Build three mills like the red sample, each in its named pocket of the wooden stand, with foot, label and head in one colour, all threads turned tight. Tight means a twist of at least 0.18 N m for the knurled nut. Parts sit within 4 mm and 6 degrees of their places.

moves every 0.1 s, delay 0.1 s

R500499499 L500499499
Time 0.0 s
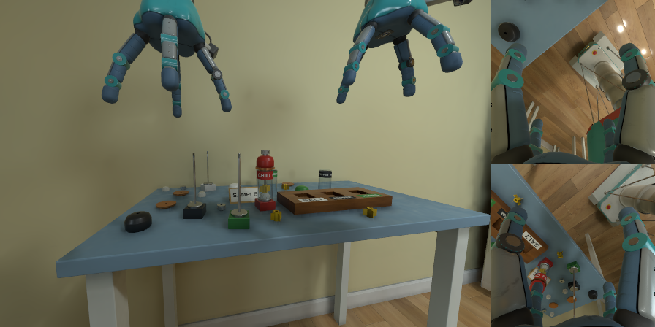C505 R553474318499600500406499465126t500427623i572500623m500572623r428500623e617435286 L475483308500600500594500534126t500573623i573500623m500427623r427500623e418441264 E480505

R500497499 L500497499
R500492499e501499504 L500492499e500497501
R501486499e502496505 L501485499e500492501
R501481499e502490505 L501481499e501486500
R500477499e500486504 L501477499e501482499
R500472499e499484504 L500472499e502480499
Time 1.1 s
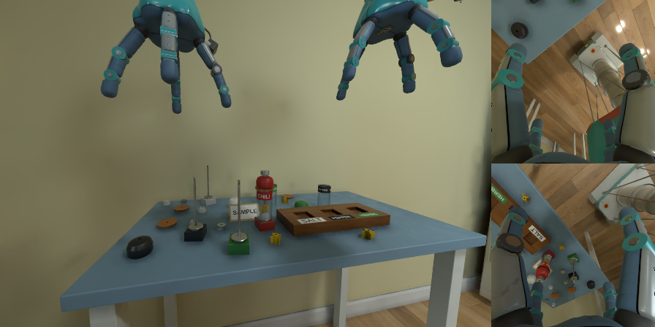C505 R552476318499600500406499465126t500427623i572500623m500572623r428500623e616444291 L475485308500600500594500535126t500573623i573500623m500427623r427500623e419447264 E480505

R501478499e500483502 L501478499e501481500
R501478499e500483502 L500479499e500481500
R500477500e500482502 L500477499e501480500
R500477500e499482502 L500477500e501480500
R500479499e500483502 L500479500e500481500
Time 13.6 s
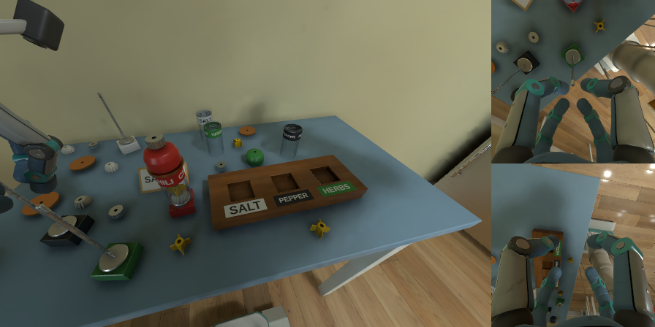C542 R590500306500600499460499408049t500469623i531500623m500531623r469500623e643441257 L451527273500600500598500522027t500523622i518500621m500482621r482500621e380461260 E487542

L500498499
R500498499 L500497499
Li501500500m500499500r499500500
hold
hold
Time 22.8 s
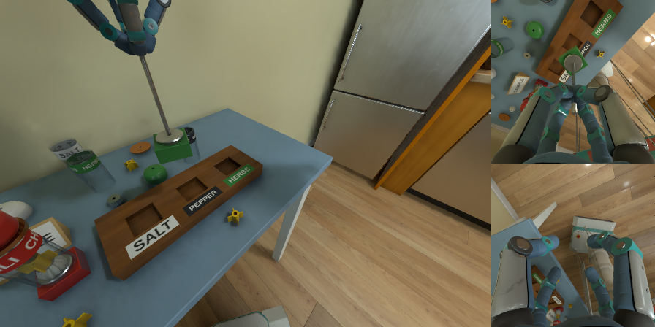C542 R587500305500600500459499409049t500469623i532500623m500531623r468500623e640441255 L472505305500600499581501558000t500508623i507500623m500494623r493500623e405447278 E487542

L523526530501486499500i481503487r519503487
L520525526501487500500i481503487r519503487
L518523522500488500500i481503487r519503487
L514519517500490500500i481503487r519503487
L510515512501493500500i481503488m500517489r519503488
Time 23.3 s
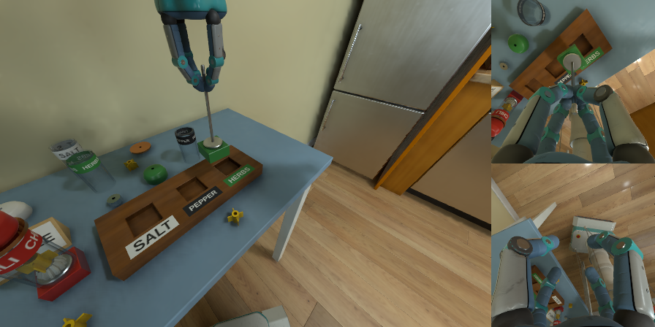C542 R588500305500600500459499409049t500469623i532500623m500531623r468500623e640441255 L483518319500600500566500575000t500508623i506500623m500494623r493500623e422457284 E487542

L506510507i481503487r519503487
L503506503t500487492i481503487r519503487
L501502501i481503487r519503487
L500500500500499500500i481503487r519503487
Li481503487r519503487
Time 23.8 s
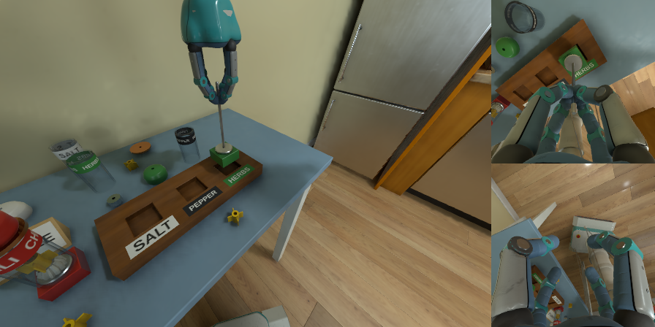C542 R588500305500600499459499409049t500469623i532500623m500531623r468500623e640441255 L487526325500600500559500581000t500508622i507500623m500494623r493500623e427461284 E487542

Li481503487r519503487
Li481503487r519503487
Li481503487r519503487
Li481503487r519503487
L500497499i481503487r519503487
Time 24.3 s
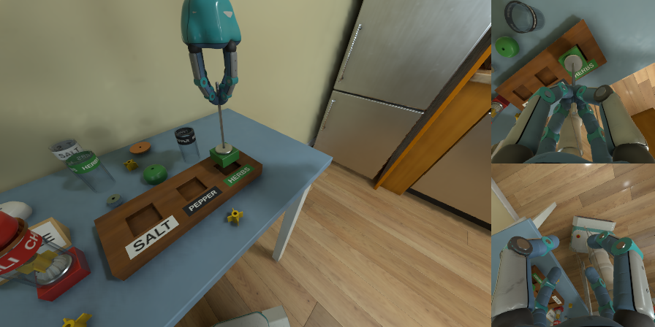C542 R588500305500600499459499409049t500469623i532500623m500531623r468500623e640441255 L487526325500600500558500581000t500508622i507500623m500494623r493500623e428461284 E487542

Li481503487r519503487
Li481503487r519503487
Li481503487r519503487
L500498499i481503487r519503487
Li481503487r519503487
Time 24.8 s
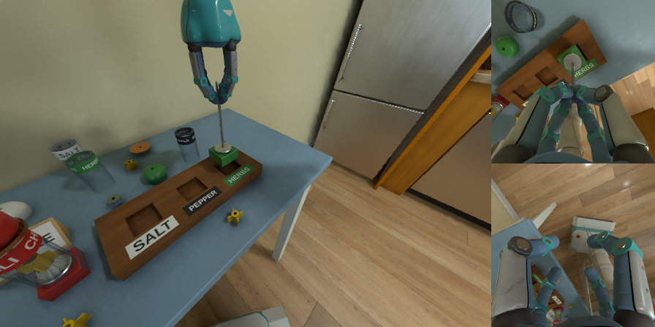C542 R588500305500600499459499409049t500469623i532500623m500531623r468500623e640441255 L487526325500600500558500581000t500508622i507500623m500494623r493500623e427461284 E487542

L500499499i481503487r519503487
L501500499i481503487r519503487
L501502499i481503487r519503487
L502502499i481503487r519503487
L502503499i481503487r519503487
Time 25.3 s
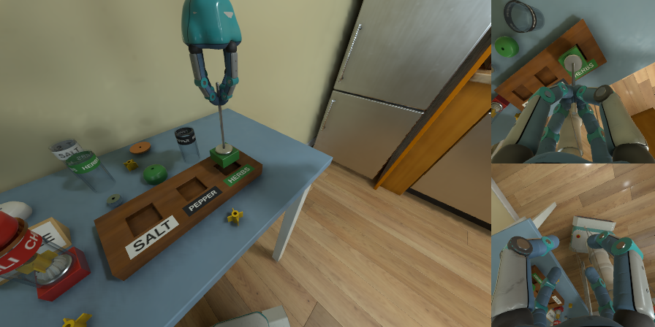C542 R588500305500600499459499409049t500469623i532500623m500531623r468500623e640441255 L487526325500600500558500581000t500508622i507500623m500494623r493500623e428461284 E487542

L502504498500499500500i481503487r519503487
L501504498i481503487r519503487
L501502499i481503487r519503487
L501501499i481503487r519503487
L501500499t500486491i481503487r519503487
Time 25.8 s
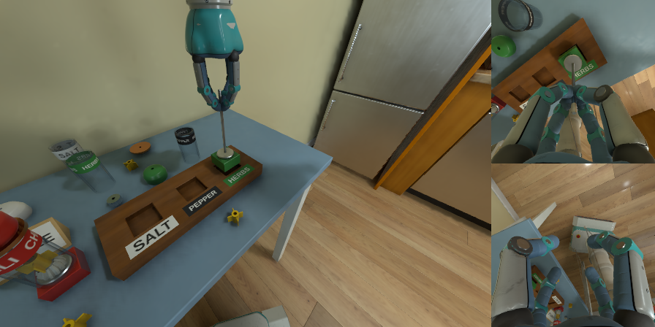C542 R587500305500600499459499409049t500469623i532500623m500531623r468500623e640441255 L488529324500600500558500582000t500508622i507500623m500494623r493500623e428463285 E487542

Li481503487r519503487
L500499499i481503487r519503487
Li481503487r519503487
Li481503487r519503487
Li481503487r519503487
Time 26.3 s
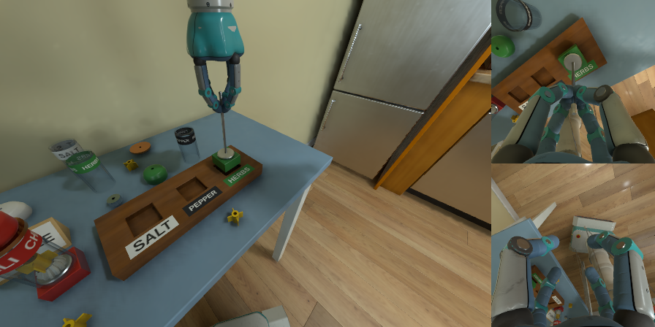C542 R588500305500600499459499409049t500469623i532500623m500531623r468500623e640441255 L488529324500600500558500582000t500507622i507500623m500494623r493500623e429463285 E487542

L500499499i481503487r519503487
L500501500i481503487r519503487
L500502500i481503487r519503487
L500503499i481503487r519503487
L500504499i481503487r519503487
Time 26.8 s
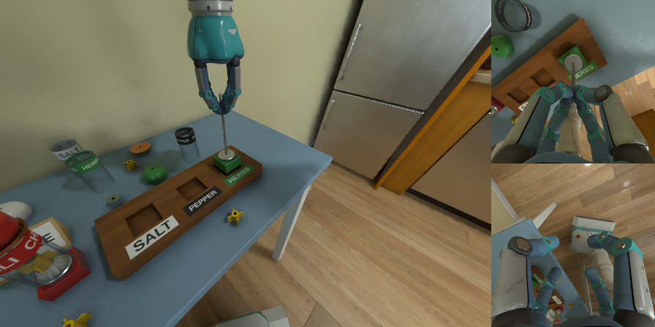C542 R588500305500600499459499409049t500469623i532500623m500531623r468500623e640441255 L488530324500600500558500582000t500507622i507500623m500494623r493500623e429464285 E487542

L500505499i481503487r519503487
L500504499i481503487r519503487
L500503499i481503487r519503487
L500502499i481503487r519503487
Li481504487r519504487
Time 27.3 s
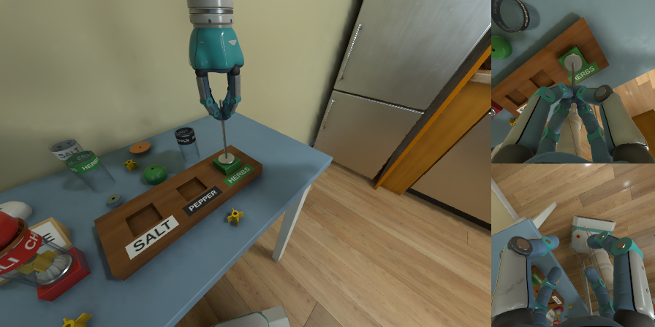C542 R588500305500600499459499409049t500469623i532500623m500531623r468500623e640441255 L488533324500600500558500582000t500507622i507500623m500494623r493500623e429465285 E487542

Li481504487r519504487
Li481504487r519504487
Li481504487r519504487
Li481504487r519504487
L500499500t500491495i487502492m500511493r513502492
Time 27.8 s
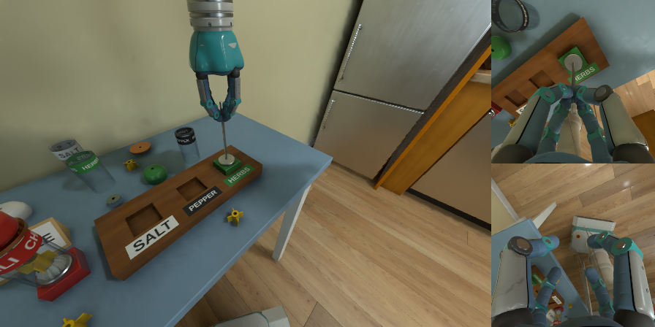C542 R588500305500600499459499409049t500469623i532500623m500531623r468500623e640441255 L488534324500600500558500582000t500507622i507500623m500494623r493500623e429466285 E487542

Lt500498499i497501499m500503499r503501499
Lt500501500i501500500m500499500r499500500
Lt500502500i502500500m500498500r498500500
Lt500503499i503500499m500497499r497500499
Lt500505499i506500499m500494499r494500499
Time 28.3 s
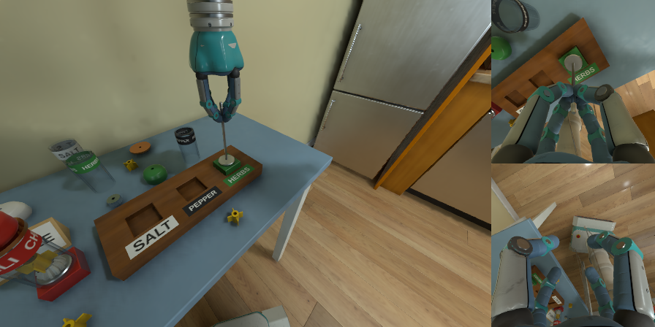C542 R588500305500600499459499409049t500469623i532500623m500531623r468500623e640441255 L488534324500600500558500582004t500509623i509500623m500492623r491500624e429466285 E487542

L501496499t500514500i514500500m500485500r486500500
L500489499t500513501i514500501m500485501r486500501
L500481499
L499471499500501500500i506500500m500494500r494500500
L494465497500502500500
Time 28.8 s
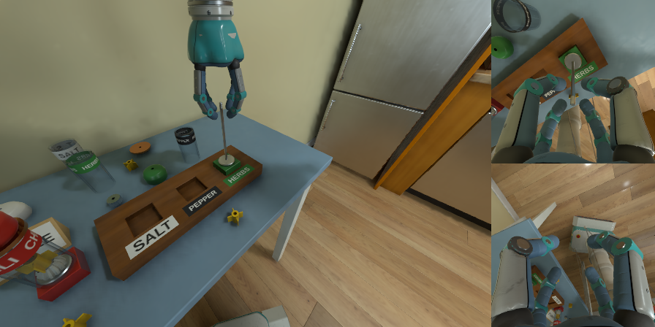C542 R587500305500600499459499409049t500469623i532500623m500531623r468500623e640441255 L488530324500600500558500582032t500523623i522500623m500478623r478500623e429464285 E487542

L480468493500502500500t500501500
L465475489500502500500
L454483485500502500500
L449490484500503500500
L447494483500503500500
